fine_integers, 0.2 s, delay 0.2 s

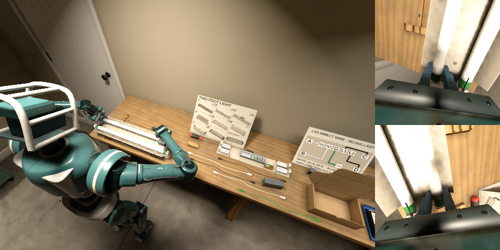R 464 -230 81, 30 5 -95, 95 0 30, 25. L 468 306 81, 30 -7 -95, -95 1 -30, 25. Base. Camera -117 -601 1050, 61 23 -76, 37 -93 1
46354,-22995,8060,20761,20839,3763,2496,46757,30646,8084,-20662,21038,-4012,2494,0,0,0

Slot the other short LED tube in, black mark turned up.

46390,-23071,7347,20717,20862,3809,0,46796,30672,7520,-20641,21134,-4061,0,1,1,0
